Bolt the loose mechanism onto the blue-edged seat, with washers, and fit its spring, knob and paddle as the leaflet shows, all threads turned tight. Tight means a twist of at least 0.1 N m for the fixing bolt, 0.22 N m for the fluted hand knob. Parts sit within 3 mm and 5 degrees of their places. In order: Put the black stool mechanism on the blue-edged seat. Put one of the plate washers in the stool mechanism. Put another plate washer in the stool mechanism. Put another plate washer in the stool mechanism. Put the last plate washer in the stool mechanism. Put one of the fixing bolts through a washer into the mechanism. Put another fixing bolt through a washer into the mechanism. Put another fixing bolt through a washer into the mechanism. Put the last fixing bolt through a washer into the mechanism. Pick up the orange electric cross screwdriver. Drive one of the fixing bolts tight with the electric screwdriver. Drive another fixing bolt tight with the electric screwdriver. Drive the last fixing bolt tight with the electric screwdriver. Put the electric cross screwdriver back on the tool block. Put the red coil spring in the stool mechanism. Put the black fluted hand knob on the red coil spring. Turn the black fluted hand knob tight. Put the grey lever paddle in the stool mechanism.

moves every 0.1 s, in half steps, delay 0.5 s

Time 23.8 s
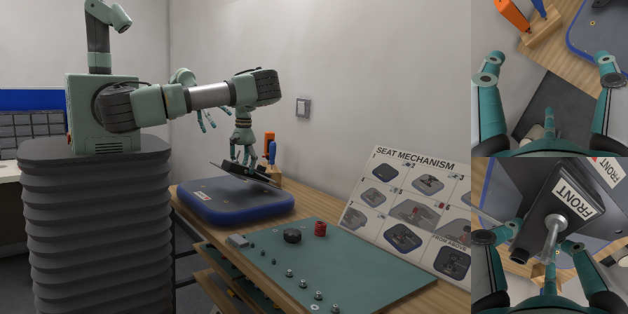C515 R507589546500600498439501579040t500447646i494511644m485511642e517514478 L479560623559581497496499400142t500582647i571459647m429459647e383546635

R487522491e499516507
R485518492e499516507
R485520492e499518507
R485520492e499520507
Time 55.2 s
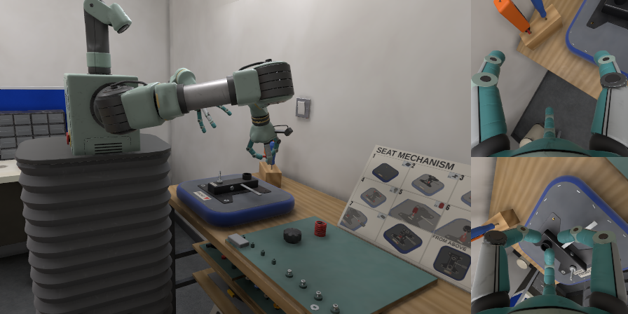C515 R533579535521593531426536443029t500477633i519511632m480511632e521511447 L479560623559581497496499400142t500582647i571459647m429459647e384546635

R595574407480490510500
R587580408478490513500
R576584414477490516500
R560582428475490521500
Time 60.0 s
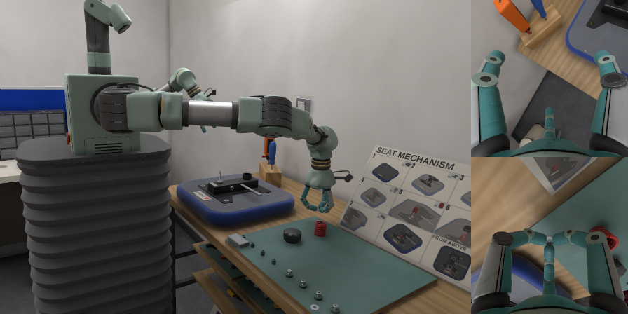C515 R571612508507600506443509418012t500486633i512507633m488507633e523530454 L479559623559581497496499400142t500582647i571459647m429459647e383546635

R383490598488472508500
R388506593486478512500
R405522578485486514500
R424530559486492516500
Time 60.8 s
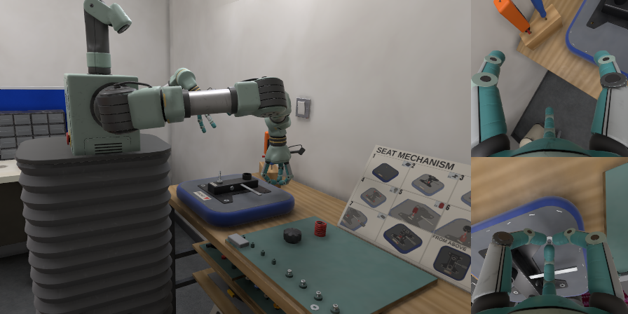C515 R540602540507600506470507405012t500486633i512507633m488507633e520520469 L479560623559581497496499400142t500582647i571459647m429459647e384546635

hold
hold
R499508498
R499518498
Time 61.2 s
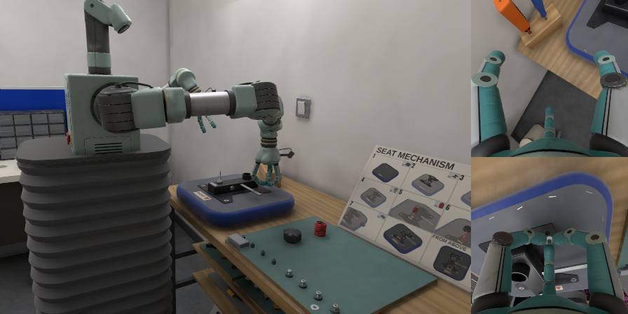C515 R532606546500600500472500404012t500486633i512507633m488507633e518523480 L479560623559581497496499400142t500582647i571459647m429459647e384546635

R499524498
R498522496
R498518496
R498516496
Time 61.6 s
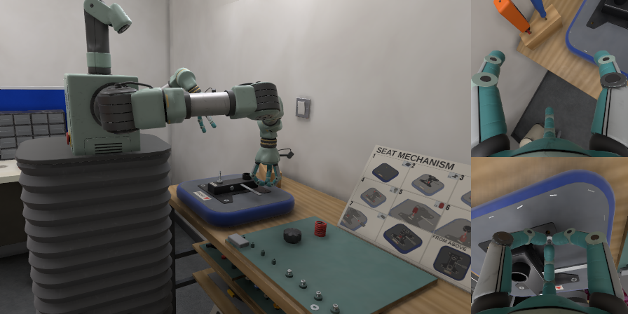C515 R532606546500600501472501404012t500486633i512507633m488507633e518523480 L479560623559581497496499400142t500582647i571459647m429459647e384546635

hold
hold
hold
hold
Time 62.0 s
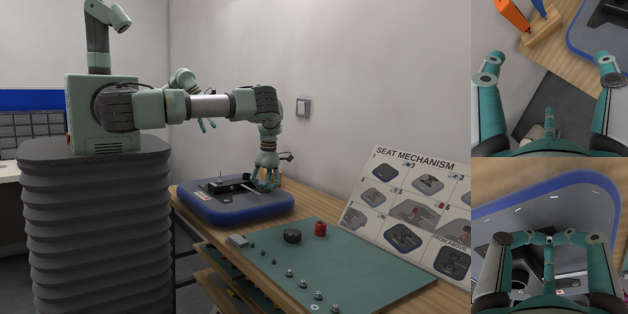C515 R532610546500600501472501404012t500486633i512507633m488507633e518525481 L479560623559581497496499400142t500582647i571459647m429459647e384546635

Rt500502498i496498498m504498498
Rt500501499i499499499m501499499
Rt500499500i501500500m499500500
Rt500498500i502501500m498501500
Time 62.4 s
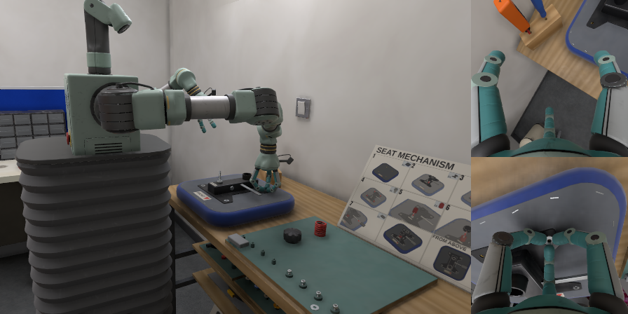C515 R532612546500600501472501404012t500486633i512507633m488507633e518527481 L479560623559581497496499400142t500582647i571459647m429459647e384546635

Rt500496500i503502500m497502500
Rt500493500i506504500m494504500
hold
Rt500497500
Rm499501500
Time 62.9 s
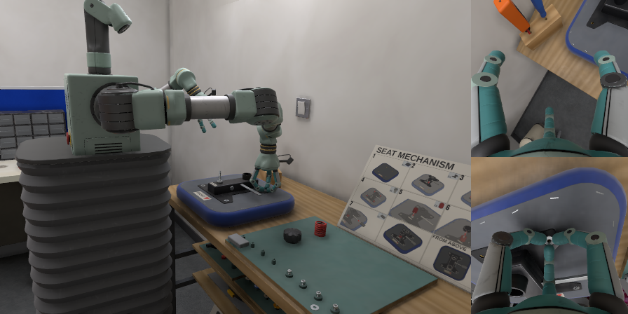C515 R532612546500600501472501404012t500486633i512507633m488506633e518527481 L479560623559581497496499400142t500582647i571459647m429459647e384546635

hold
hold
hold
R497474495505500496500t500498500i501501500m499501500
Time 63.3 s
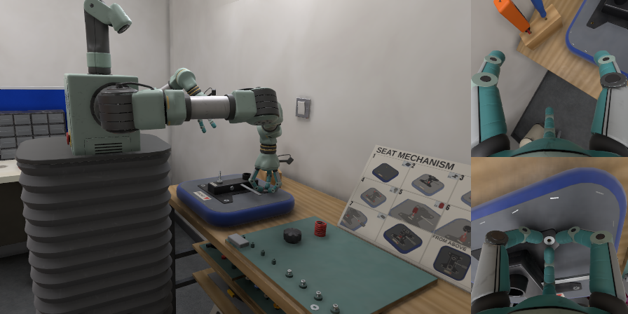C515 R532612546500600501472501404025t500479633i517510632m482510633e518527481 L479560623559581497496499400142t500582647i571459647m429459647e384546635

R500452487510502488500
R512430465521506479500
R523424438529510472500
R533426408533512473500
R539432385533514473500e515456332
R542442368531516476500
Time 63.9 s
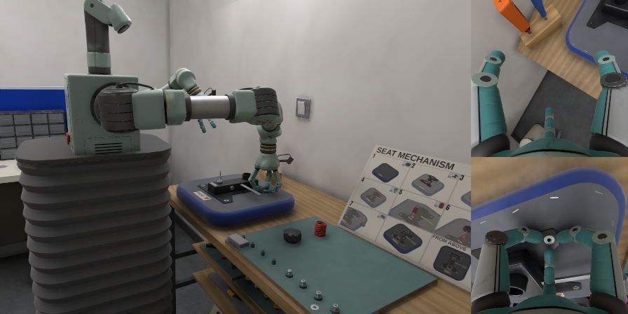C515 R532610546501600501473502404027t500478633i519511633m482511633e518527481 L479560623559581497496499400142t500582647i571459647m429459647e384546635

R542456359527516478500
R535472354522520480500
R526490349516522483500
R514506348512528483500
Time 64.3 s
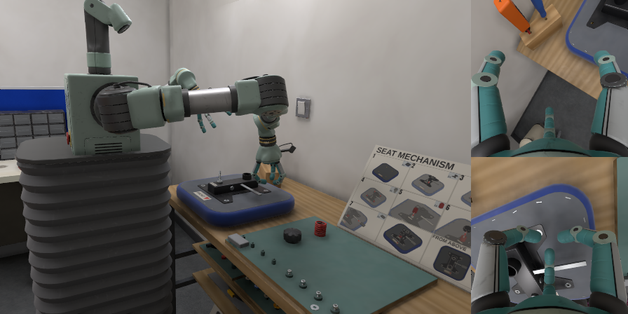C515 R536600538515598515469519407029t500477633i519511633m481511633e521518465 L479560623559581497496499400142t500582647i571459647m429459647e384546635

R506520348506534486500
R499524349503538487500e461524383
R497524350500540491500e457522394
R498520347499540494500e449516391
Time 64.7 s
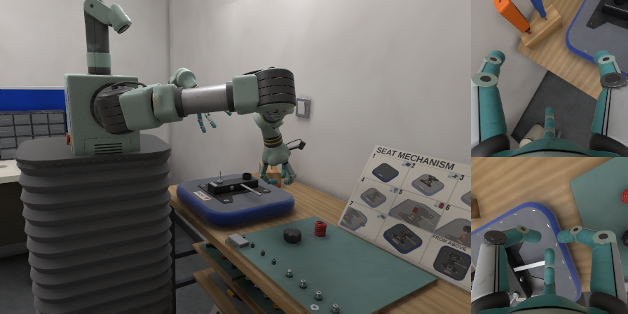C515 R543593517528592526464536414029t500477633i519511633m481511633e521515438 L479560623559581497496499400142t500582647i571459647m429459647e384546635

R500516346498538496500
R502514345497534499500
R503514347497532504500
R503514347496528506500e419540395
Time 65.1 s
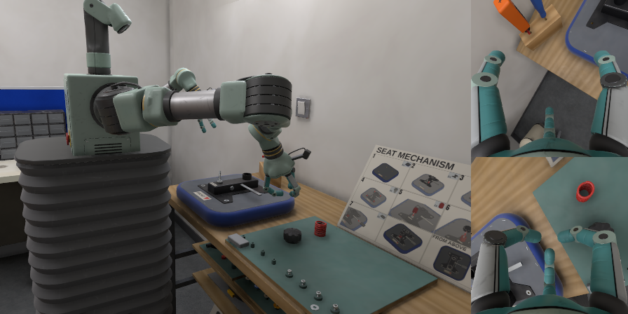C515 R545596494539589524453542422029t500477633i519511633m481511633e516518416 L479559623559581497496499400142t500582647i571459647m429459647e384546635

R501516348498524510500
R500516346497520513500
R502518345498518514500
R500520346497516517500
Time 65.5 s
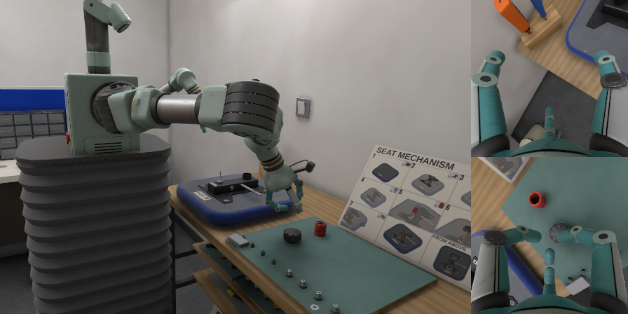C515 R545598470545588515440543433029t500477633i519511633m481511633e507521399 L479559623559581497496499400142t500582647i571459647m429459647e384546635

R500522346499514521500
R499524349498512523500e434524457
R499524349498512528500e449520469
R500526355496512533500e472514485
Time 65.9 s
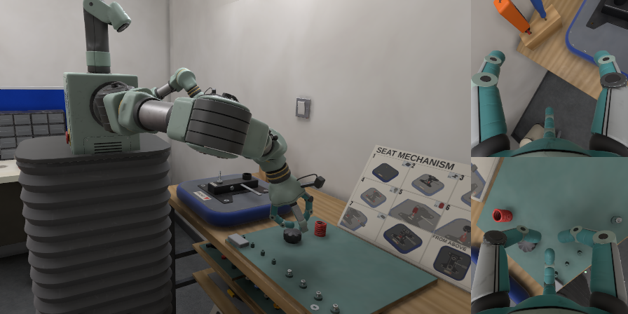C515 R546601447542590509429538441029t500477633i519511633m481511633e494527382 L479559623559581497496499400142t500582647i571459647m429459647e383546635

R502528363497512539500e498504501
R501528388495512545500
R501526417495510545500
R500516451494506534500
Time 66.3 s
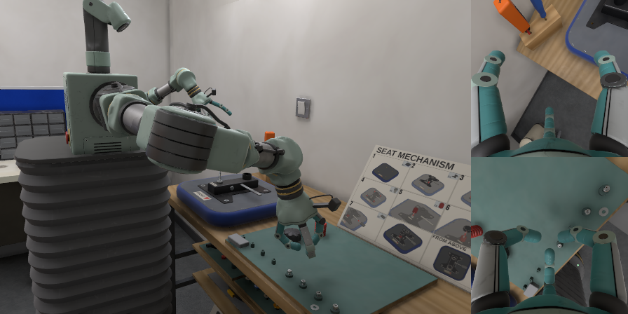C515 R546605423532595505421530446029t500477633i519511633m481511633e480531372 L479559623559581497496499400142t500582647i571459647m429459647e384546635

R499508476497504521500
hold
hold
hold
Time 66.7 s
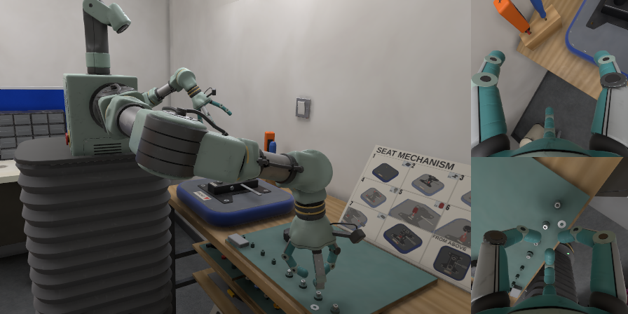C515 R546610403512599502414512451029t500477633i519512633m481511633e477532370 L479559623559581497496499400142t500582647i571459647m429459647e384546635

hold
hold
hold
R497496504
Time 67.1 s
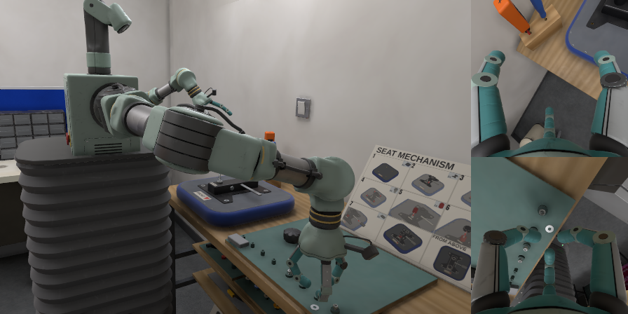C515 R546612398500600501412500453029t500477633i519511633m481511633e483531374 L479560623559581497496499400142t500582647i571459647m429459647e384546635

hold
R497494504
hold
hold
hold
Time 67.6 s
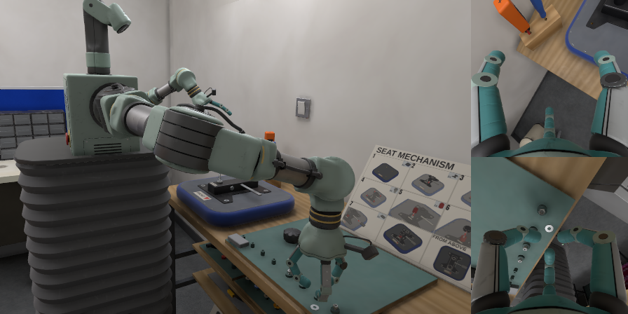C515 R546612398500600500412500453029t500477633i519511633m481511633e483531374 L479559623559581497496499400142t500582647i571459647m429459647e384546635

R498520501
R496540502
R496552500
R496550500
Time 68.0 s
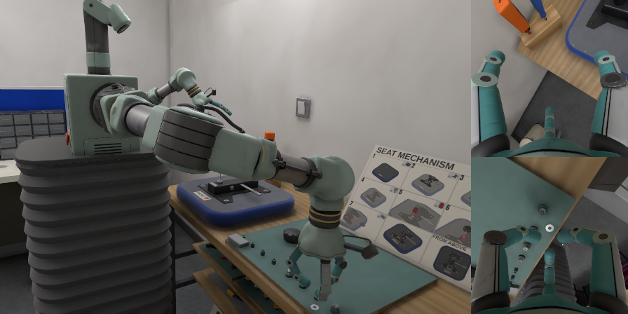C515 R546612399500600500412500453029t500477633i519511633m481511633e483531374 L479559623559581497496499400142t500582647i571459647m429459647e384546635

R496540500
R496532502499500498500
R497520499
R497510499
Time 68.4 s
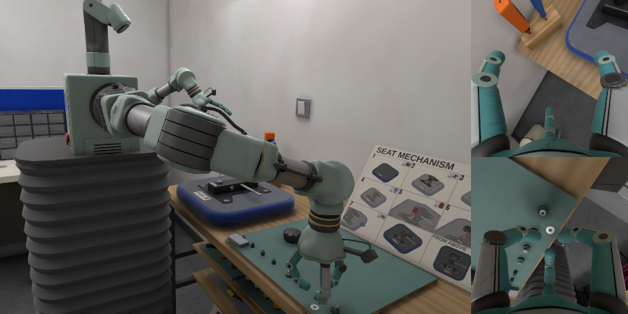C515 R546615399500600500412500453029t500477633i519511633m481511633e484531375 L479559623559581497496499400142t500582647i571459647m429459647e384546635

hold
Rt500505500i496498500m504498500
Rt500506500i496497500m504497500
Ri496497500
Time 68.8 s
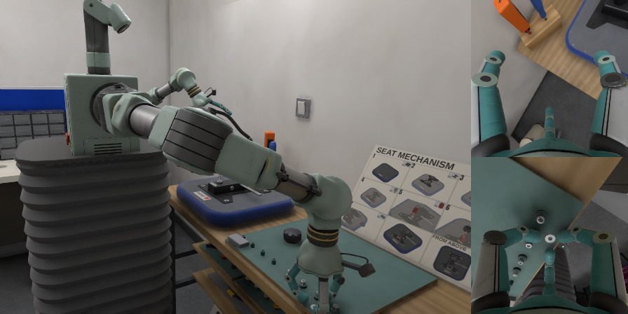C515 R546622399500600500412500453029t500477633i519511633m481511633e486532376 L479559623559581497496499400142t500582647i571459647m429459647e384546635

Rt500504500i496497500m504497500
Rt500503500i496497500m504498500
Rt500503500i496498500m504498500
Rt500504500i496498500m504498500
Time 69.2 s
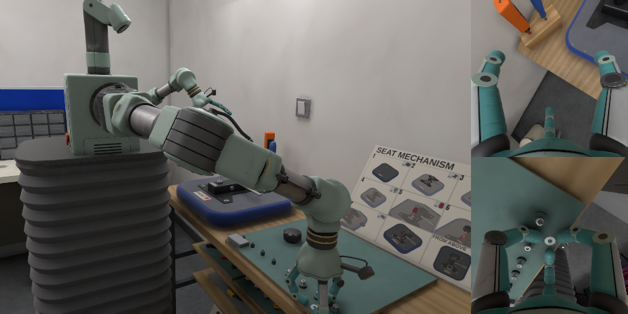C515 R546623399500600500412500453026t500479633i518511633m482511633e486532377 L479559623559581497496499400142t500582647i571459647m429459647e384546635

Rt500504500i495498500m504498500
Rt500504500i496498500m504498500
Rt500501499i497498498m503498498
Rt500503496i495497495m505497495
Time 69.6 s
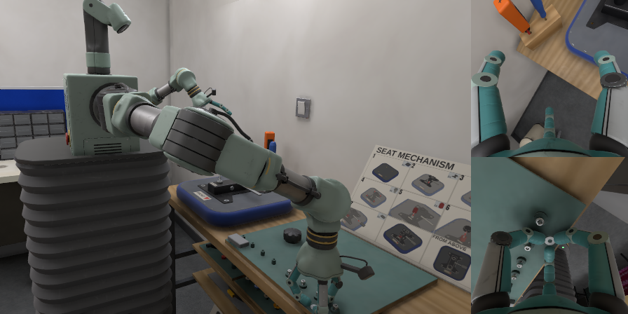C515 R546623399500600500412500453015t500485633i514508633m486508633e486532377 L479559623559581497496499400142t500582647i571459647m429459647e384546635

Rt500503496
Rt500503497m505497496
Ri495497497
hold
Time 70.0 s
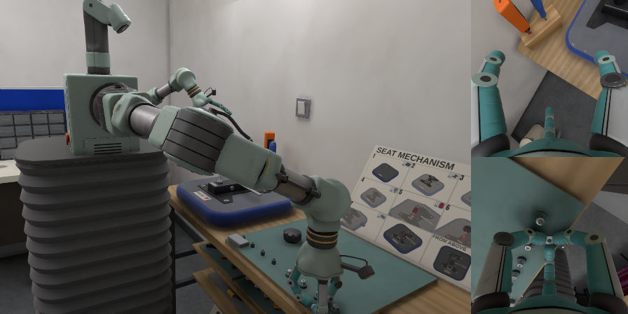C515 R546623399500600500412500453011t500487634i512507634m488507634e486532376 L479559623559581497496499400142t500582647i571459647m429459647e384546635

hold
R498490501
R498482501
R498476501
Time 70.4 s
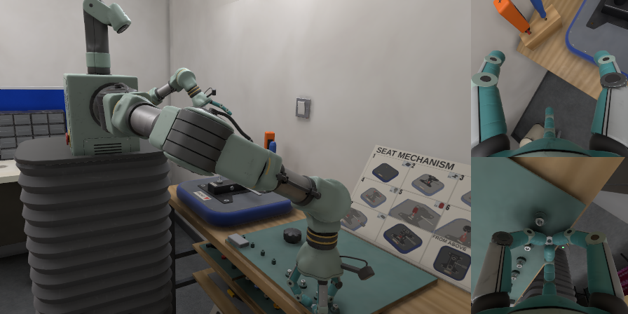C515 R546623399500600500412500453012t500486632i512507632m488507632e486532377 L479559623559581497496499400142t500582647i571459647m429459647e384546635

R496472502501498497500
R496466511500494487500
R496458524498488474500
R495446549498482463500
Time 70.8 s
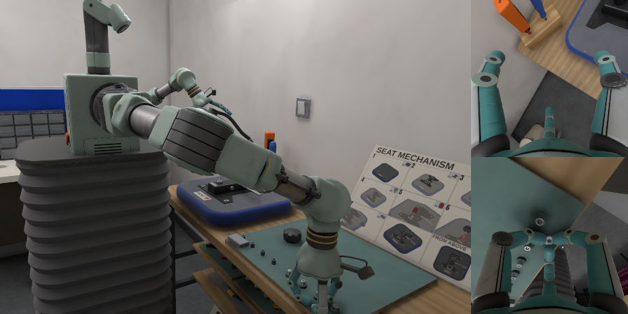C515 R546623399500600500412500453012t500486632i512507633m488507632e486532376 L479559623559581497496499400142t500582647i571459647m429459647e384546635

R495434576497478457500
R495426603495478458500
R496422623496478460500
R496424631496480464500
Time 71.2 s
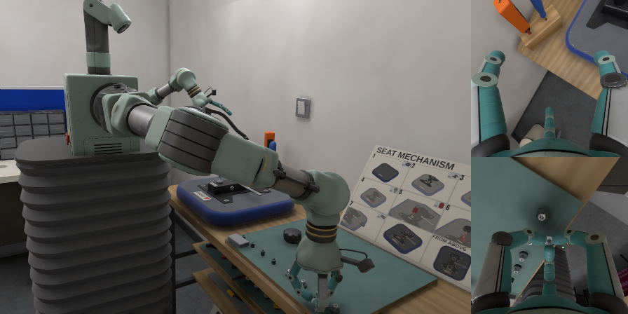C515 R546619400503600500413503451012t500486632i512507633m488507632e484532375 L479559623559581497496499400142t500582647i571459647m429459647e384546635

R496424638496480469500
R495428639496482473500
R494430641496482478500
R492432642497484479500e586468567 Le504500500
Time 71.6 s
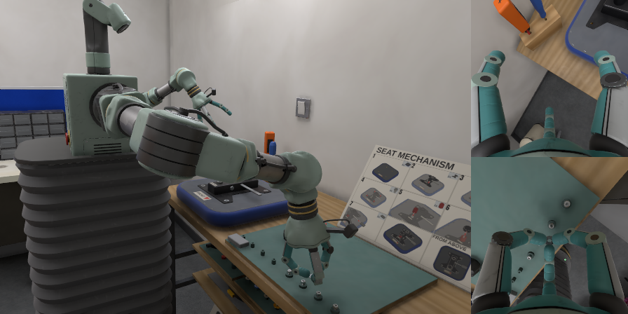C515 R546610411524597499421519442012t500486632i512507633m488507632e478532371 L479559623559581497496499400142t500582647i571459647m429459647e384546635

R490436643496484482500
R487438642497484484500
R487440642496482487500
R484444644497480488500
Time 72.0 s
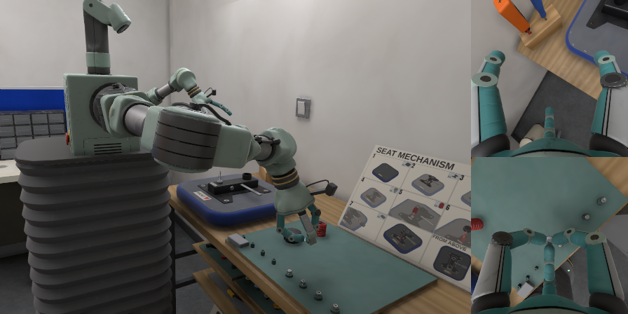C515 R546599431540592500431530434012t500486632i512507633m488507632e482531373 L479560623559581497496499400142t500582647i571459647m429459647e384546635

R483448647497480490500
R478454647498478492500e578454627
R475460648497476495500
R470468648498474496500
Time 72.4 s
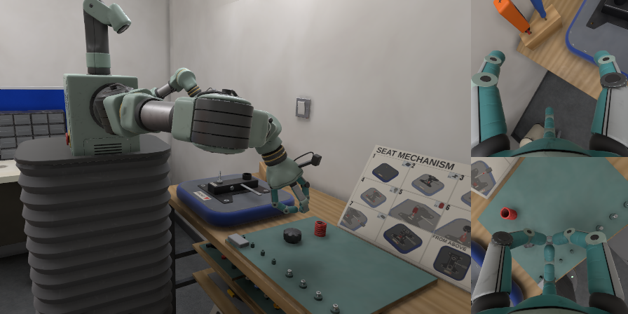C515 R545589453548588502440535428012t500486632i512507633m488507632e495526384 L479560623559581497496499400142t500582647i571459647m429459647e384546635

R466474648500472500500
R463482647501470502500
R461488646501468506500
R458494646502466508500
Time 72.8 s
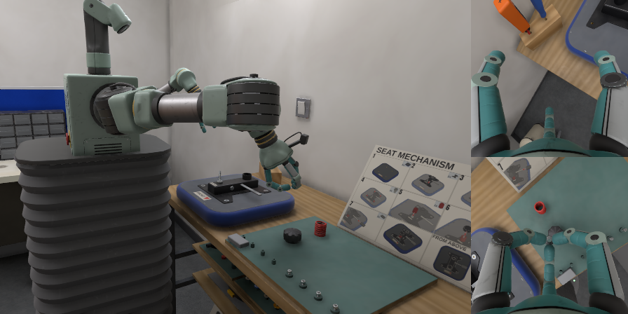C515 R543582476552585506450536421012t500486632i512507633m488507632e508519401 L479559623559581497496499400142t500582647i571459647m429459647e384546635

R458498646503464510500
R459500647503464512500
R463500647502466513500
R466500648502468513500e505508624
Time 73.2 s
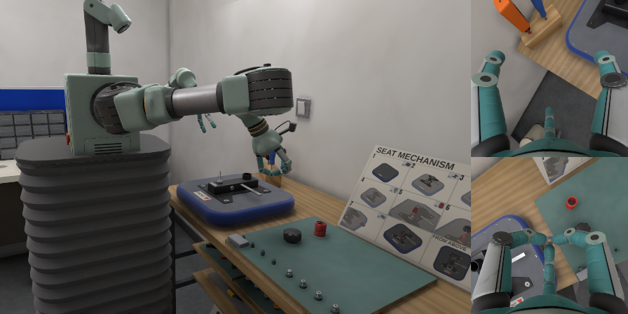C515 R538578499551585513462536414012t500486632i512507633m488507632e517514420 L479560623559581497496499400142t500582647i571459647m429459647e384546635

R469500649500468513500
R467504650496470515500
R464510649493472517500
R457520644486472520500
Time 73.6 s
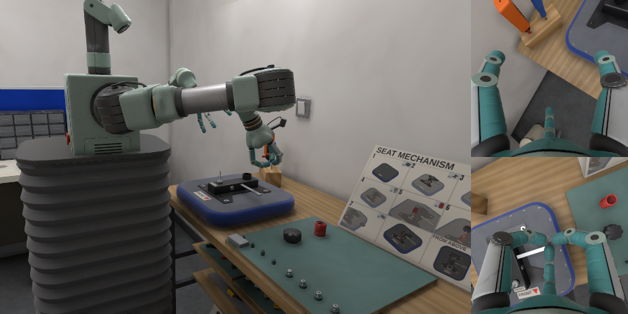C515 R532578522544587522477534409012t500486632i512507633m488507632e521514439 L479560623559581497496499400142t500582647i571459647m429459647e384546635

R449534636479474521500
R446554622474474524500
R446576607469478527500
R455594580469480528500
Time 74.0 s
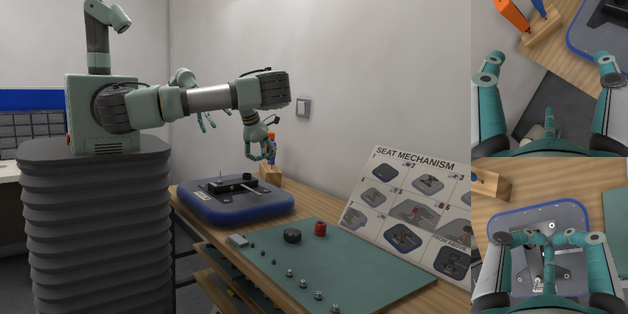C515 R527579545533591527489532406012t500486632i512507633m488507632e521515458 L479560623559581497496499400142t500582647i571459647m429459647e384546635

R466602557470484526500
R480596532476488523500
R488582517479492517500
R495554503487494511500
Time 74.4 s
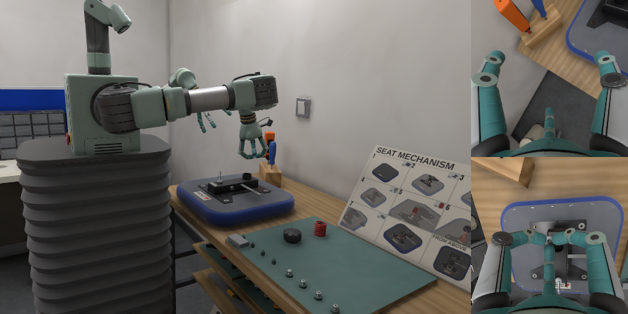C515 R520585566518596519500520402012t500486632i512507633m488507632e516517482 L479560623559581497496499400142t500582647i571459647m429459647e384546635

hold
R498508496
hold
hold
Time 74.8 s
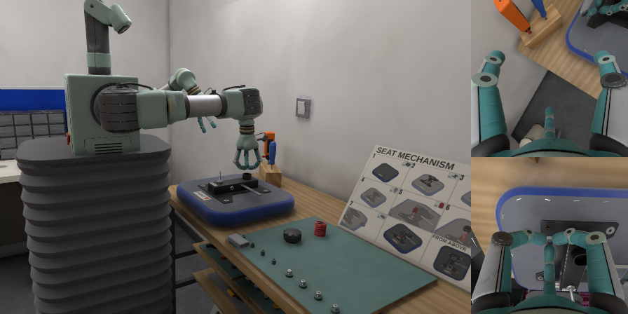C515 R515600575503600504506504400012t500486632i512507633m488507632e507527501 L479560623559581497496499400142t500582647i571459647m429459647e384546635

R498498496
Rt500503499i494497496m505498497
hold
R498502496
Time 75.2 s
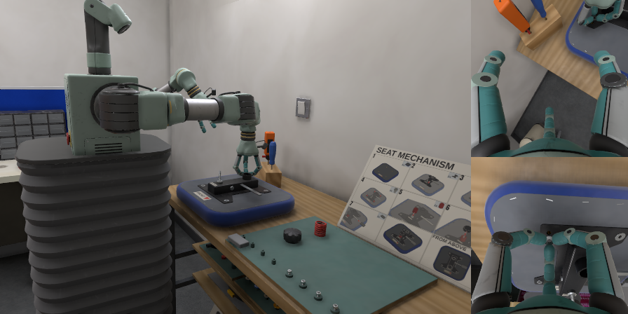C515 R514606575500600500508500400012t500486632i512507633m488507632e503532506 L479560623559581497496499400142t500582647i571459647m429459647e384546635

R498512496
R498520496
R498522496
R498520496
R498518496
